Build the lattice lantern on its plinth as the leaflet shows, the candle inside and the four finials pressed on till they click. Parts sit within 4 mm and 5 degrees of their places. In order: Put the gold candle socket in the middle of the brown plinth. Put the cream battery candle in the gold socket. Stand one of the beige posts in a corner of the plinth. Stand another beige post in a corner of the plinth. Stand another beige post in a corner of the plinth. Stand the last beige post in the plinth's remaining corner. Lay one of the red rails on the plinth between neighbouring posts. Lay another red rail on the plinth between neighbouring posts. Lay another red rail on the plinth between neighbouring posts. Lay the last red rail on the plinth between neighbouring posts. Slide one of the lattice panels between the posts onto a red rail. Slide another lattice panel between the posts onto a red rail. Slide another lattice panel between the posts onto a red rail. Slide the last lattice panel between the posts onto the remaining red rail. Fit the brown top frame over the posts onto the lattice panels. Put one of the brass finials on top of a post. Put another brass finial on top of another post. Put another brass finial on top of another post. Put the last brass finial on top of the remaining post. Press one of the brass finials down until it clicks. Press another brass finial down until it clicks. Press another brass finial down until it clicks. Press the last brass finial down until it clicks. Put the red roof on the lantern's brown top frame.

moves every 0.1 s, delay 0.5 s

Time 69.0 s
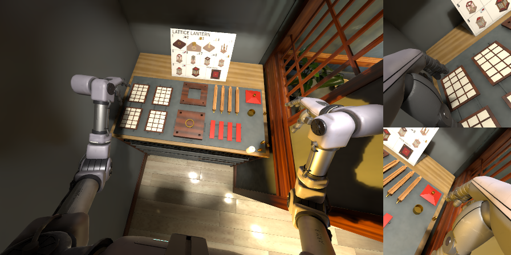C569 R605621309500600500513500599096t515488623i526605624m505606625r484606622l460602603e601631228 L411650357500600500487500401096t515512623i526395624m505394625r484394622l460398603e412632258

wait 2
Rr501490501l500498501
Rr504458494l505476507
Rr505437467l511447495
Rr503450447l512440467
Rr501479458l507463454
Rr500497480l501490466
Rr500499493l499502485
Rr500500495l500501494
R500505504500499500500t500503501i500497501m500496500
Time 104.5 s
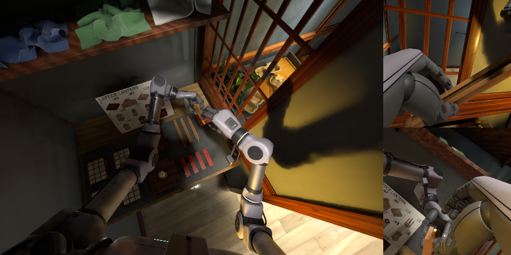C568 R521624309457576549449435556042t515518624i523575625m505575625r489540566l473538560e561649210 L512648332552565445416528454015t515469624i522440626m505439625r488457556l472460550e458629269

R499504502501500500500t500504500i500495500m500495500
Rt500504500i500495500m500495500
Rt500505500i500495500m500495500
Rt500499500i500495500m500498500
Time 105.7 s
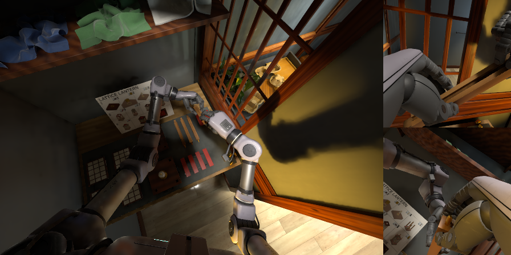C568 R518632312454571553447430548018t515529624i522562625m505562625r489540566l473538559e554650206 L512648332552565445416528454015t515469624i522440626m505439625r488457556l472460550e458629269

L500499500t500501500i500499500m500499500
R500499500m500485493r500501497l500501498
Li500499500
Lt500500499m500499500
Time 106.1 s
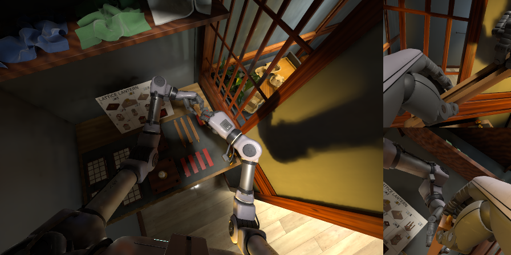C568 R518632312454571553447430548016t514531624i522562625m505562625r489540561l473538556e554650207 L512648332552565445416528454015t515469624i522440626m505439625r488457556l472460550e458629269

Rr500501499l500501498 L500499501t500502500i500498500m500497500
L498498502t500505500i501493499m500493500r500501503l500501503
L495496505t500508500i501489499m500491500r500502506l500501504
L486495509503499501500t500509500i501489499m500489500r500503507l500501505
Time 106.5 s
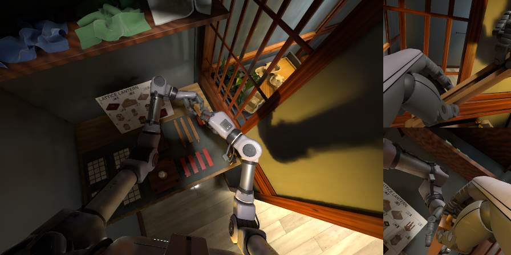C568 R518631312454571553447430548016t514531624i522562625m505562625r488540558l473538554e554650207 L512648332552565445416528454019t515472625i522438627m505438625r488457556l472460550e458629269

L477496513507497503500t500505500m500493500r500501505l500501505
L467506511513496507500m500497500r500500504l500501504
R500501500 L461519505518496512500l500501503
L460534497519497515500r500500502
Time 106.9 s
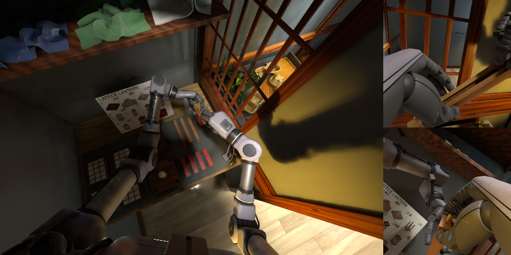C568 R518631312454571553447430548016t515531624i522562625m505562625r488542556l472540552e554650207 L512647333552565445416528454027t515475625i522433626m505432625r488458558l472461552e458628270

L464543491517498517500l500500501
L467548486516499519500
L468548483516500519500
L470548481515501519500
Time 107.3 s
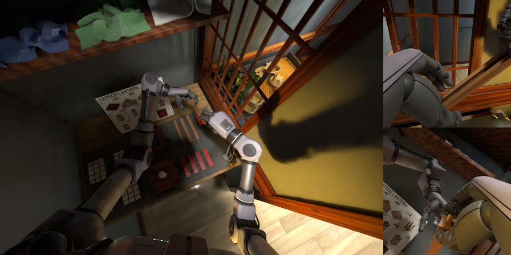C568 R518631312454571553447430548016t515531624i522562625m505562625r488542556l472540551e554650207 L500648338548577457415527454043t515482625i523424625m505424625r489460565l473462558e452629270

L473543482514501518500
L479533486511501514500
L486521491507501510500
L493510496503501505500
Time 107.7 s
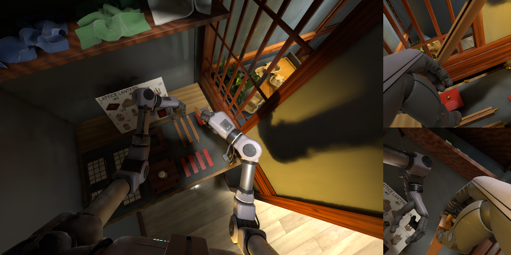C568 R518632312454571553447430548016t515531624i522562625m505562625r488542556l472540551e554650207 L483668334526595481411516457043t514482625i523424625m505424625r489460566l473462559e448638258

hold
hold
hold
B500500501
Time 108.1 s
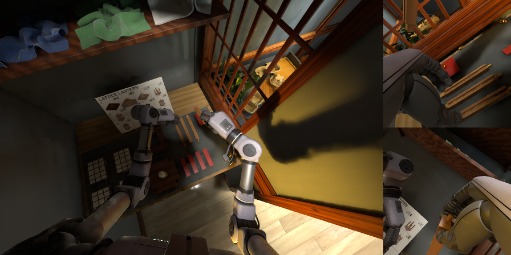C568 R518632312454571553447430548016t515531624i522562625m505562625r488542556l472540551e554650207 L472685328503600498408502460043t514482625i523424625m505424625r489460566l473462559e448645243

B500500506
B500500515
B500500526
B500500538
B500501547
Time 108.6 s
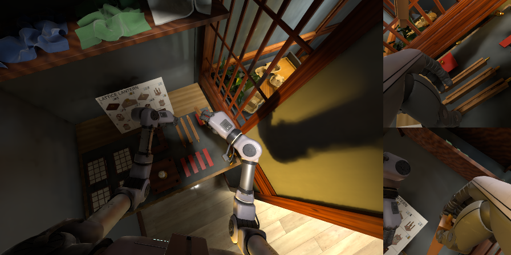C568 R518632312454571553447430548016t515531624i522562625m505562625r488542556l472540551e554650207 L470686327500600500408500461043t514482625i523424625m505424625r489460566l473462559e449646241

B500501555
B500500562
B500500568
B500500574
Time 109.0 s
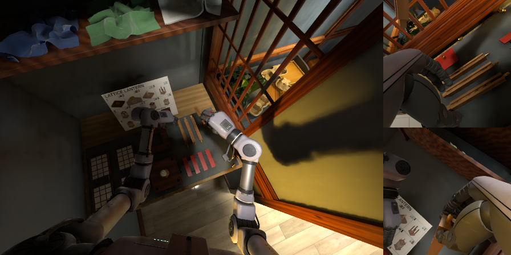C569 R514634310453571553447430548016t515531624i522562625m505562625r488542556l472540551e552652204 L467688324500600500408500460043t514482625i523424625m505424625r489460566l473462559e446648239

B500500577
B501500577
R501500499 B501501577
B500501574
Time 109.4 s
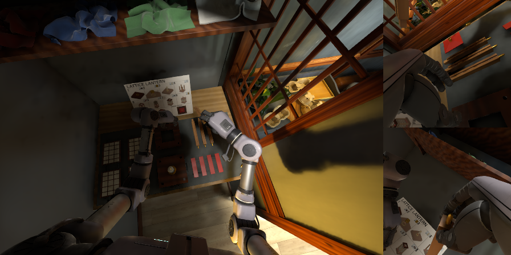C568 R509633311453571552447430548016t515531624i522562625m505562625r488542556l472540551e547652205 L461688326500600500408500460043t514482625i523424625m505424625r489460566l473462559e442647241

B500500569
B500500566
B500500559
B500501550
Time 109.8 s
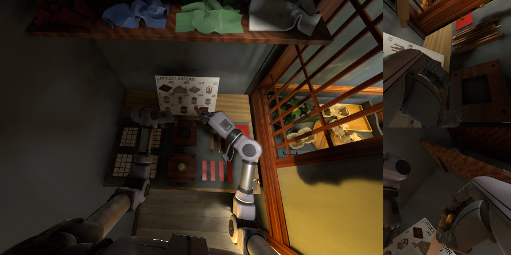C569 R513633316455571554448430549016t515531624i522562625m505562625r488542556l472540551e548651211 L466687332501600500407500462043t514482625i523424625m505424625r489460566l473462559e442647247

Rt504528489i499484494r500501500l500501499 B500500542
B500500533
L501500500 B501500521
B501500510
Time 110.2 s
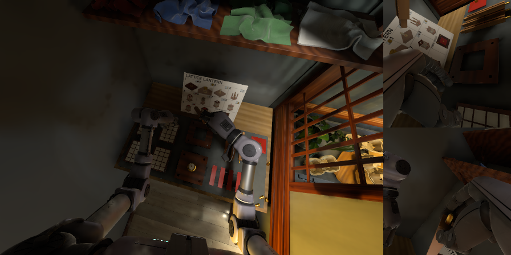C570 R510636308454571553447430548016t515531624i522562625m505562625r488542556l472540551e547654202 L463691323501600500408501461043t514482625i523424625m505424625r489460566l473462559e442650238

hold
hold
hold
hold
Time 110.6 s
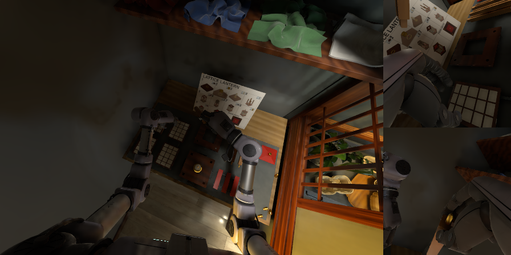C569 R514636311454571553447430548016t515531624i522562625m505562625r488543556l472540551e550654206 L466690327501600500408500461043t514482625i523424625m505424625r489460566l473462559e445649241

R500505492498498497500
R501512481496495492500
R503521467493491487500
R504528455489489483500
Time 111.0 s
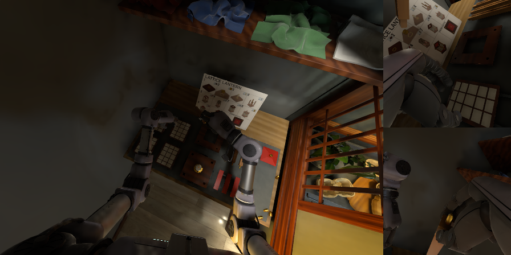C569 R514635309454571553448430548016t515531624i522562625m505562625r488543556l472540550e549653203 L466690325500600500408500462043t514482625i523424625m505424625r489460566l473462559e444649239

R505532448485488482500
R506533445483488483500
R508533442480490484500
R508531443477492486500
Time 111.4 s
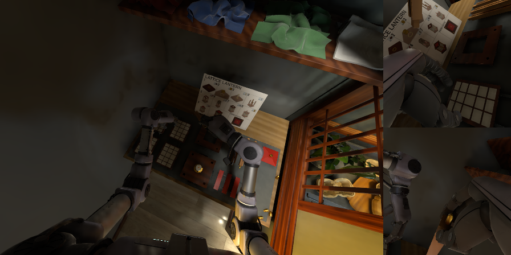C569 R514639303458577548439437548016t515531624i522562625m505562625r488543556l472540550e551653201 L466690325500600500408500462043t514482625i523424625m505424625r489460566l473462559e444649239

R507530443475493490500
R504529444474493494500
R501528448476493498500
R498523459481494501500
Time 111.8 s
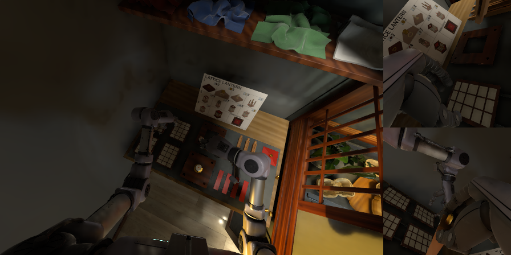C569 R517654279474594522418466547016t515531624i522562625m505562625r488543556l472540550e557653191 L466690325500600500408500462043t514482625i523424625m505424625r489460566l473462559e444649239

R497517474488495502500
R498511487494497502500
R499505496
hold
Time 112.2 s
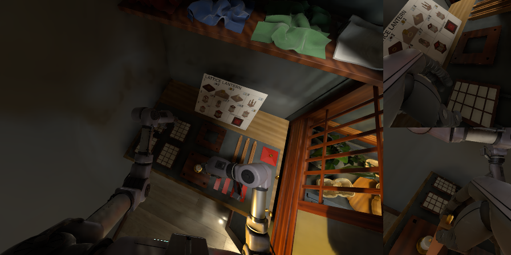C569 R520668252487598485411495544016t515531624i522562625m505562625r488543556l472540550e558652181 L466690325500600500408500462043t514482625i523424625m505424625r489460566l473462559e444649239

hold
hold
hold
hold
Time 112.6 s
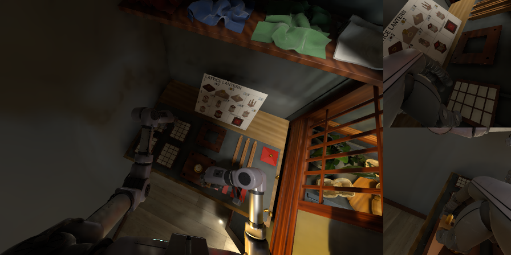C569 R519674242486594470408499540016t515531624i522562625m505562625r488543556l472540550e557650175 L466690325500600500408500462043t514482625i523424625m505424625r489460566l473462559e444649239

hold
R500500501
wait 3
R501500499
R501501499500500501500
R501502499500500502500
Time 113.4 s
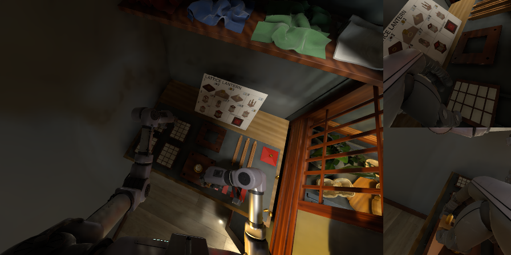C569 R519674242486594470408499540016t515531624i522562625m505562625r488543556l472540550e557650175 L466690325500600500408500462043t514482625i523424625m505424625r489460566l473462559e444649239

R501502499
R501502499
R500502500
hold
hold
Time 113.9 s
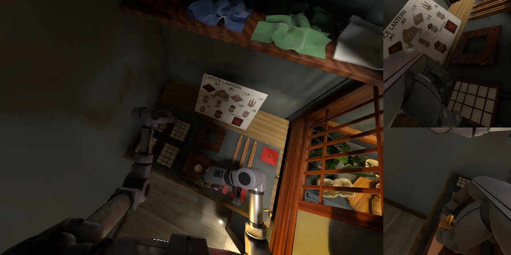C569 R519674242485594470408498540016t515531624i522562625m505562625r488543556l472540550e557650174 L466690325500600500408500462043t514482625i523424625m505424625r489460566l473462559e444649239

R500500500
hold
hold
hold
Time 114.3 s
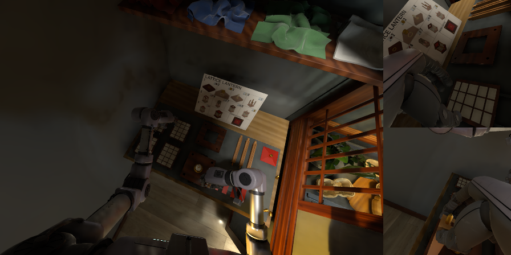C569 R520675241484594469408497540016t515531624i522562625m505562625r488543556l472540550e558650174 L466690325500600500408500462043t514482625i523424625m505424625r489460566l473462559e444649239

R499501500
R499503500t503527490
R499504500
R500506500
R500508500
R500510500
R500513500
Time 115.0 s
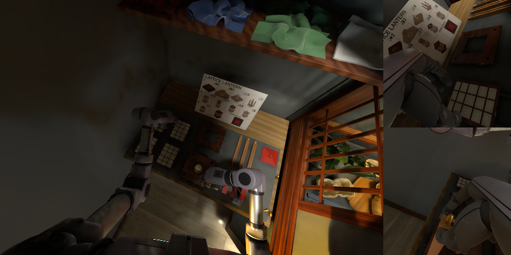C569 R519676241484594470408497540016t515531624i522562625m505562625r488543556l472540550e558650173 L466690325500600500408500462043t514482625i523424625m505424625r489460566l473462559e444649239

R500512499
R500509499
hold
hold
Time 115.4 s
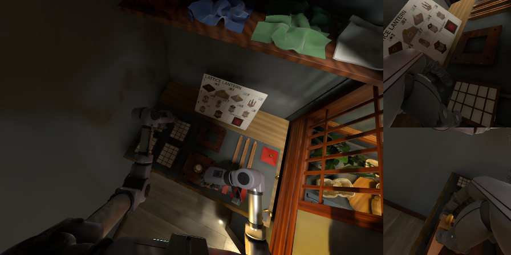C569 R519678242484594470408497539016t515530624i522561625m505561625r488543556l472540550e557650173 L466690325500600500408500462043t514482625i523424625m505424625r489460566l473462559e444649239

hold
R500498500t503529489m500487494
R500494500
R500489500
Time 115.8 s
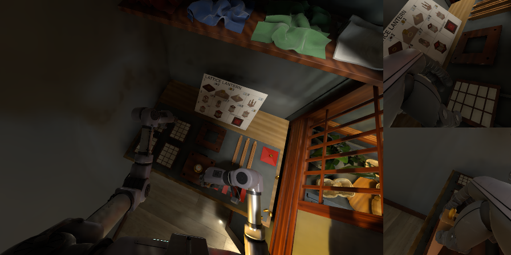C569 R519682242484594470408497540016t515530624i522561625m505561624r488543556l472540550e557650172 L466690325500600500408500462043t514482625i523424625m505424625r489460566l473462559e444649239

R500485500
R500487500
R500491500
hold
R500499500
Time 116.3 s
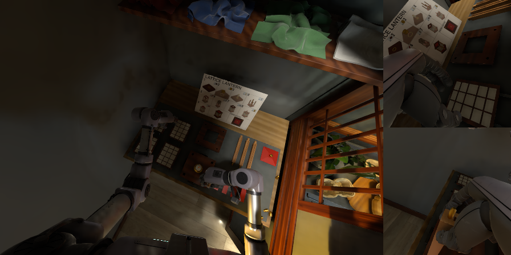C569 R519681242484594470408497540015t514531624i522561625m505561624r488543556l472540550e557650173 L466690325500600500408500462043t514482625i523424625m505424625r489460566l473462559e444649239

hold
hold
hold
R499501501499500498500
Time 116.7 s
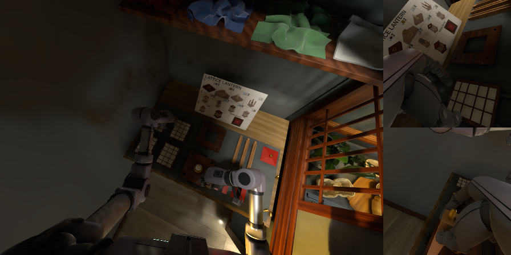C569 R519675242484594470408497540016t514530624i522561625m505561624r488543556l472540550e557650174 L466690325500600500408500462043t514482625i523424625m505424625r489460566l473462559e444649239

hold
R498500501499500498500t505530488m500487494
R500501500
R500502500
hold
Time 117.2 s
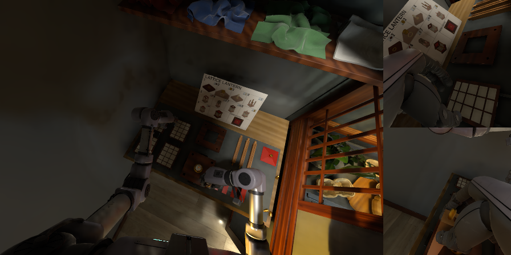C569 R519675242484594470408497540016t514530624i522561625m505561624r488543556l472540550e557650174 L466690325500600500408500462043t514482625i523424625m505424625r489460566l473462559e444649239

R500502500
hold
hold
hold
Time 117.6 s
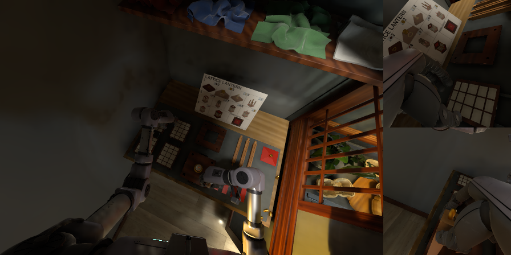C569 R519676242487594468408501540016t515530624i522561625m505561624r488543556l472540550e555650175 L466690325500600500408500462043t514482625i523424625m505424625r489460566l473462559e444649239

hold
R499500501
R499502501
R500504501
R500506500
R500508500
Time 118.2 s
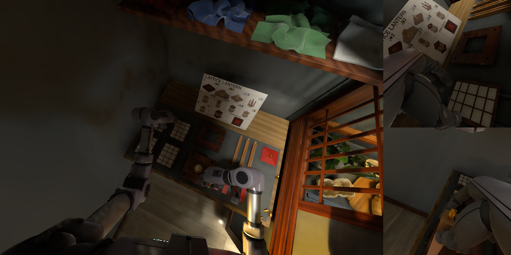C569 R519677242487594468408501540016t515530624i522561625m505561624r488543556l472540550e555650174 L466690325500600500408500462043t514482625i523424625m505424625r489460566l473462559e444649239

R500510500
R500510500
R500508500
R500505500
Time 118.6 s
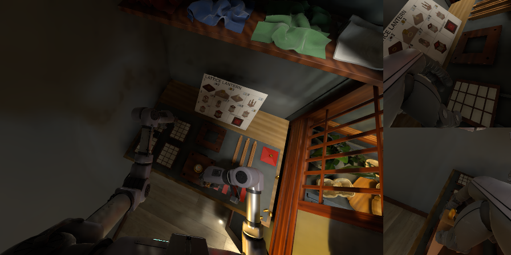C569 R519678242487594468408501540016t515530624i522561625m505561624r488543556l472540550e555650175 L466690325500600500408500462043t514482625i523424625m505424625r489460566l473462559e444649239

R500503500
hold
hold
hold
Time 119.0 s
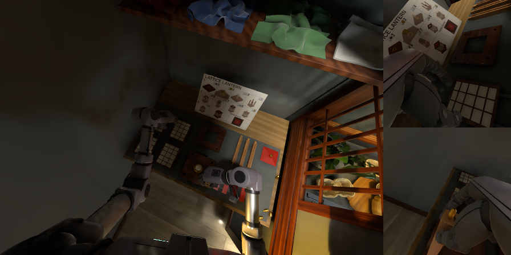C569 R519682242487594468408501540016t515530624i522561625m505561624r488543556l472540550e554650174 L466690325500600500408500462043t514482625i523424625m505424625r489460566l473462559e444649239

Rt502516495i499492497m500494497 L496500502501494502500
Rt499500500i500499500m500499500 L491500504503488503500
Rt500499500i500501500m500501500 L485500507506479505500
L478499510509471506500
R500499500t501500500i500501500m500501500 L473497511514467506500
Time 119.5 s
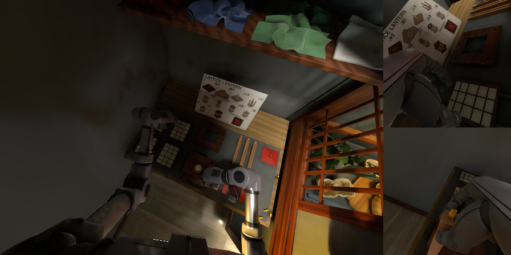C569 R519683242487594468408501540016t515530624i522561625m505561624r488543556l472540550e554650173 L466690325500600500408500462043t514482625i523424625m505424625r489460566l473462559e444649239

R500497501i500501500m500501500 L469495510518466507500
R501490503t500496500i500505500m500505500 L466493508522468508500
R504483507501500500500t500493499i501509500m500508500r500498504l500499504 L463490507527474510500
R509484515503499500500t500491499i501511500m500511500r500497506 L464487504529484515500
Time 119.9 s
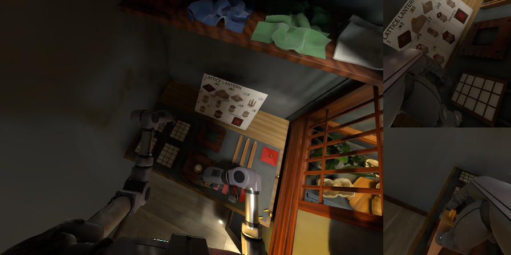C569 R519683242487594468408501540019t514528625i522562625m505562625r488543556l472540550e554650173 L463690326497600503413499450043t514482625i523424625m505424625r489460566l473462559e445650235

R515490523506498499500r500497507l500499504 L468485501528494520500
R523506530509496498500t500497500r500499506l500499504 L482484501524505522500
R530522536512495497500l500499504 L495483502520512522500
R537531538514495497500l500499504 L511481504518516515500
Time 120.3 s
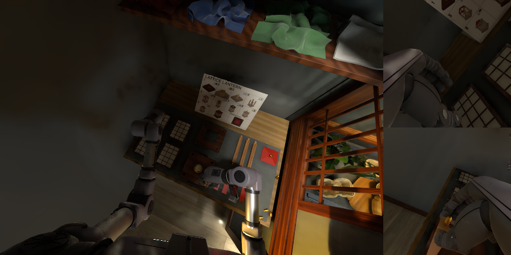C569 R519681243487594468408501540023t515526625i522564625m505564625r488543556l472540550e555650174 L448687332480595523453511413043t515482625i523424625m505424625r489460566l473462559e449653221

R540535537514495497500l500499502 L523477506518518506500
R542536536514497497500 L529472506518518501500
R544537536514499497500 L533470503518519499500
R545537534514501496500 L534470497517521500500
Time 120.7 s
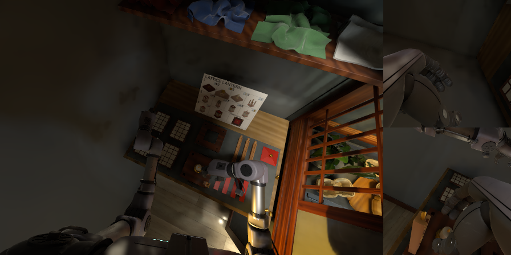C569 R525678253489597476407498536042t515518624i523575625m505575625r489540564l473539556e563652183 L434680334454571554456534417043t515482625i523424625m505424625r489460566l473462559e446653209

R545536533514503495500 L534470490517521503500
R545536532515504494500 L533473481517522511500
R546536532515506492500 L535476473517523519500
R542535529513507492500 L535480467516523525500
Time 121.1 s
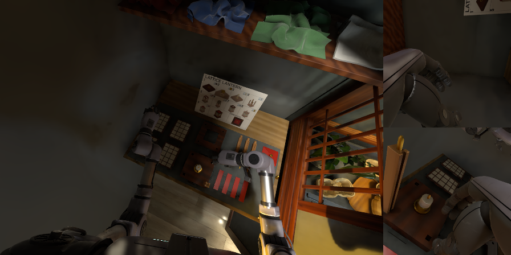C569 R540691268493600493405496530042t515518624i523575625m505575625r489540566l473538559e575650191 L441671337460549577435544438043t515482625i523424625m505424625r489460566l473462559e443653206

R536532525511506492500 L535481465517523527500
R524525517507504493500 L534481465517524528500
R512517509504502496500 L533482466517523527500
R503509503502501498500 L531483467517522526500
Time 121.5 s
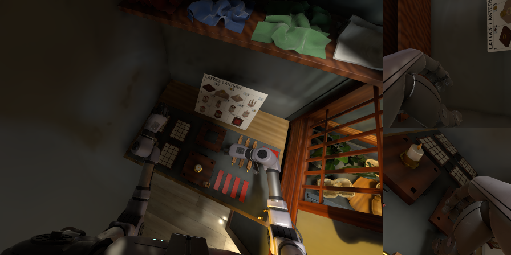C569 R560706284498599513405495531042t515518624i523575625m505575625r489540566l473538559e583648197 L457656335484526595420553473043t515482625i523424625m505424625r489460566l473462559e440653203

R501503500 L528485469516521524500
L520489476512516519500
L512493485508510513500
L506496493504506506500
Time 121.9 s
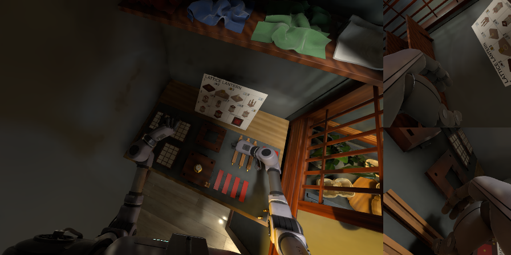C569 R578720297510595529408498538042t515518624i523575625m505575625r489540566l473538559e583647205 L473646321512501599403520512043t515482625i523424625m505424625r489460566l473462559e433652198

hold
hold
hold
R501506502t500502500i500499500m500499500
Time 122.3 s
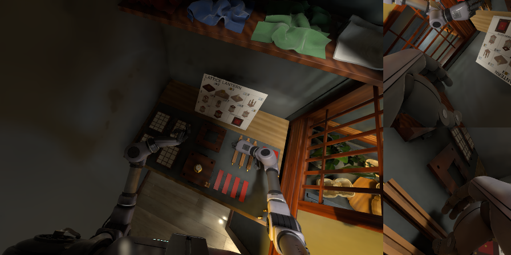C569 R580724298513594531408500539042t515518624i523575625m505575625r489540566l473538559e583647206 L487639306543489590411478540043t515482625i523424625m505424625r489460566l473462559e429652198

R502512504t500505500i500496500m500496500
R502514506
R501514505t500504500i500496500m500496500
R501510503t500504500i500496500m500496500
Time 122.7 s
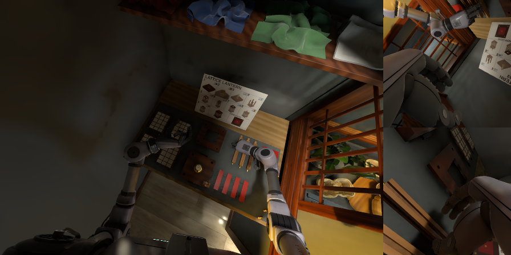C569 R580724298513594531408500539042t515518624i523575625m505575625r489540566l473538559e583647206 L490638303550489586416469545043t515482625i523424625m505424625r489460566l473462559e429652199

R501504501i500496500m500496500
Rt500504500i500496500m500496500
Rt500504500i500496500m500496500
Rt500504500i500496500m500496500
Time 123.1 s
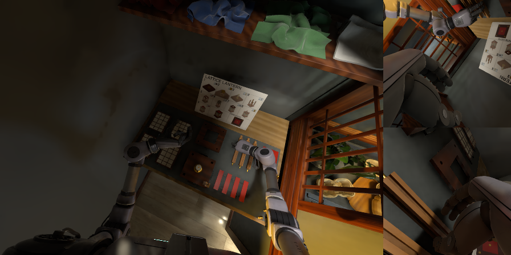C569 R580728300513594531408500539036t515522624i523572625m505572625r489540566l473538559e582647210 L490638303550489586416469545043t515482625i523424625m505424625r489460566l473462559e429652199

Rt500504500i500496500m500496500
Rt500504500i500496500m500496500
Rt500499500i500498500m500501500
R500497500t501511497i500496499m500496498r500500499
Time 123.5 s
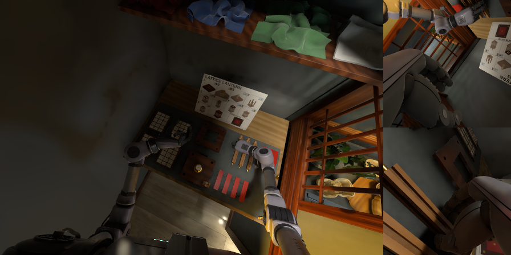C569 R581731301513594531408500539028t515525624i522568625m505568625r489540566l473538559e581647212 L490638304550489586416469545043t515482625i523424625m505424625r489460566l473462559e429652199

R500492501t502523492i499490496m500490495r500500497l500500498
R497482503500500501500t503531488i499486495m500486494
R492472506500500502500t503528488r500500497l500500497
R481464513500499504500t504528488i499485494m500486494r500500497
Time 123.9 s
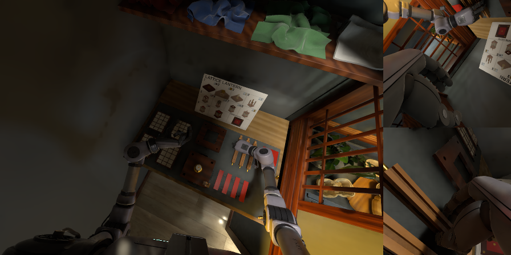C569 R581731301513594531408500539020t515529625i522563625m505563625r489540566l473538559e581647212 L490638304550489586416469545043t515482625i523424625m505424625r489460566l473462559e429652199

R470459520499498507500l500500498
R463458524499497508500m500485494r500500497l500500498
R460456526499497508500
R459457526499498507500i499485495r500501497l500501498
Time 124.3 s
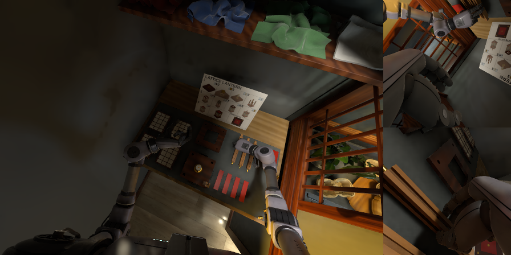C569 R580725301513594531408499540016t514532624i522563625m505563624r489540563l473538557e582647211 L490638304550489586416469545043t515482625i523424625m505424625r489460566l473462559e429652199

R458456527499499506500
R459456525499500505500
R460455524500501505500r500501499l500501498
R459454524501501504500
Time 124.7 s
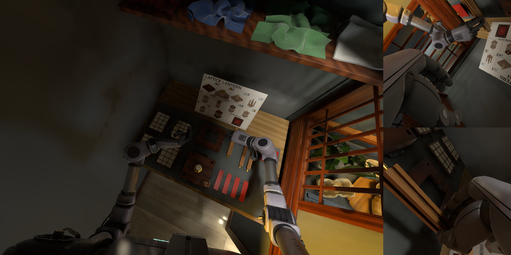C569 R566707310503595531407491537016t515532624i522563625m505563625r489540559l473538555e580647212 L490638304550489586416469545043t515482625i523424625m505424625r489460566l473462559e429652199

R460454523501501503500
R461454521501502503500t504527489i499484494r500501499l500501499
R463456519501503503500
R464458516501503504500
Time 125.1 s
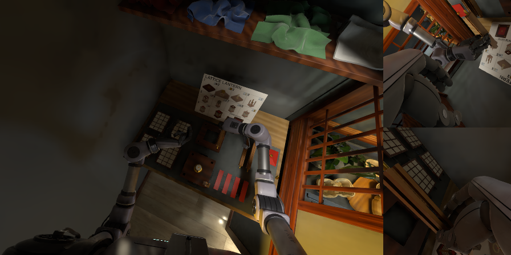C569 R547688321495595529408484536016t515532624i522563625m505563625r488541557l473539553e572647222 L490638303550489586416469545043t515482625i523424625m505424625r489460566l473462559e429652199

R467461513500503505500
R471465508499503505500
R473467505498503506500
R475471501496502507500
